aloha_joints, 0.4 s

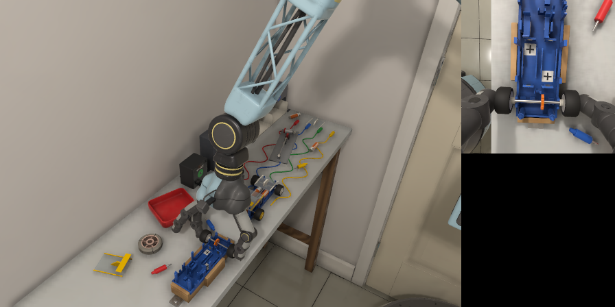R joints -35 47 1 108 28 22 2, 564 426 46, -3 21 -98, 99 14 0, 90, tips 0 -59 176, 30 103 172, 0 55 178, -30 103 172. Torso joints 548. Camera 140 865 730, 54 -61 -58, -74 -67 1
[-0.603, 0.823, 0.024, 1.878, 0.482, 0.383, 0.038, 0.59, 0.000, -0.059, 0.176, 0.030, 0.103, 0.172, 0.000, 0.055, 0.178, -0.030, 0.103, 0.172, 0.548]

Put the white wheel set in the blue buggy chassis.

[-0.603, 0.823, 0.024, 1.878, 0.482, 0.383, 0.038, 0.62, 0.000, -0.061, 0.176, 0.030, 0.103, 0.172, 0.000, 0.057, 0.178, -0.030, 0.103, 0.172, 0.548]
